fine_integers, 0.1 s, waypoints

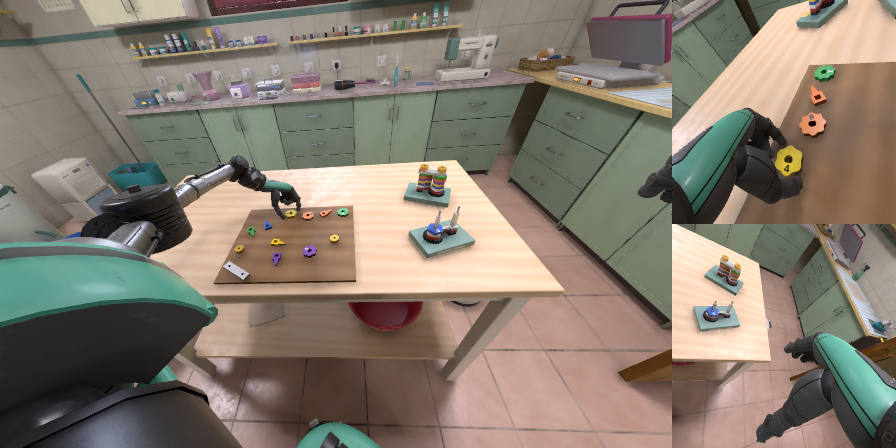R 416 -107 1144, 0 0 -100, 100 0 0, 96, tips 15 -12 123, 21 106 124, 4 106 125, -13 107 122, -28 104 102. L 539 560 823, -7 -25 -97, -97 26 0, 30, tips 15 -15 124, 15 -78 126, 6 -43 74, -10 -40 66, -22 -40 59. Base. Head 34 34. Camera 133 49 1292, 60 46 -65, 56 -83 -8
41647,-10727,114389,-22217,-22200,-23,9600,1499,-1203,12307,2111,10566,12424,397,10634,12532,-1253,10670,12162,-2813,10437,10222,53869,56015,82283,17824,-23217,2317,3020,1534,-1548,12433,1498,-7795,12555,632,-4339,7388,-959,-3998,6571,-2165,-3954,5912,0,0,0,5974,6010

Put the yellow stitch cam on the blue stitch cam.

41674,-10706,114374,-22204,-22207,10,9600,1492,-1200,12307,2112,10562,12425,393,10631,12533,-1256,10666,12164,-2815,10434,10224,53861,56073,82207,17843,-23210,2370,2731,1540,-1849,12433,1498,-7496,12555,633,-4400,7386,-959,-3992,6549,-2153,-3953,5854,-47,23,-1,6046,6026
